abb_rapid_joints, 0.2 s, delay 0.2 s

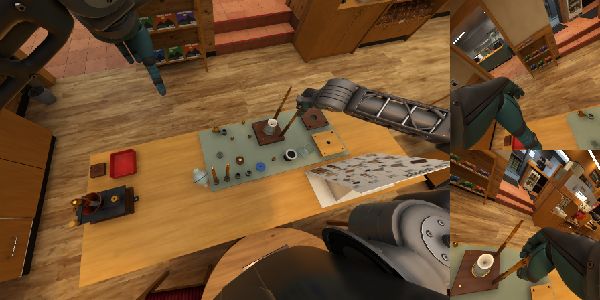R joints 89 105 -100 130 46 -73 80, 391 -512 272, -1 0 -100, 69 -72 0, 20, tips 15 29 125, 24 64 125, 7 65 125, -10 40 66. L joints 110 14 -77 89 73 -98 72, 531 -39 564, 0 0 -100, -100 0 0, 96, tips 15 12 123, 21 -106 124, 4 -106 125, -13 -107 122. Torso joints 494. Head -31 67. Camera 210 -30 794, 33 -20 -92, -52 -86 0
T_ROB_R: MoveAbsJ [89.0,105.3,-100.0,130.4,46.4,-72.6,80.3], vmax, fine, tool0;
T_ROB_R: g_MoveTo 20.4;
T_ROB_R: Set_thumb [15.2,29.1,124.6];
T_ROB_R: Set_index [23.7,64.4,125.3];
T_ROB_R: Set_middle [6.5,64.6,124.8];
T_ROB_R: Set_ring [-9.9,40.4,65.8];
T_ROB_L: MoveAbsJ [110.2,14.2,-77.3,88.8,73.4,-97.8,71.7], vmax, fine, tool0;
T_ROB_L: g_MoveTo 96.0;
T_ROB_L: Set_thumb [15.1,12.0,123.1];
T_ROB_L: Set_index [21.1,-105.7,124.2];
T_ROB_L: Set_middle [4.0,-106.2,125.3];
T_ROB_L: Set_ring [-12.5,-106.9,121.6];
Set_torso [494.4];
Set_head [-31.0,67.1];

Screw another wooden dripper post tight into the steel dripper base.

T_ROB_R: MoveAbsJ [71.8,112.7,-86.8,124.4,71.6,-40.7,27.4], vmax, fine, tool0;
T_ROB_R: g_MoveTo 20.5;
T_ROB_R: Set_thumb [15.3,29.2,124.7];
T_ROB_R: Set_index [23.6,64.9,125.4];
T_ROB_R: Set_middle [6.6,64.6,124.8];
T_ROB_R: Set_ring [-9.9,40.5,65.5];
T_ROB_L: MoveAbsJ [110.0,14.2,-77.2,88.8,73.2,-97.9,71.7], vmax, fine, tool0;
